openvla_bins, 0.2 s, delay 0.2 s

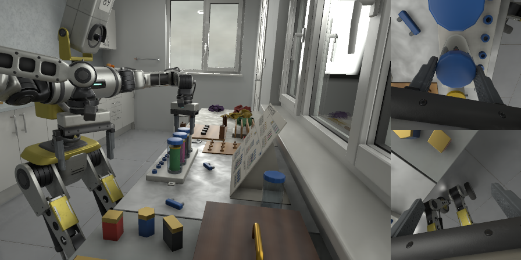R -270 73 665, -3 97 24, -72 14 -68, 110. L -48 3 1144, -3 97 24, -93 -11 35, 59. Base. Camera 420, 3 -97 -24

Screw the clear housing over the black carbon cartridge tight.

128 128 128 128 128 128 255 128 128 128 128 136 130 113 128 128 128
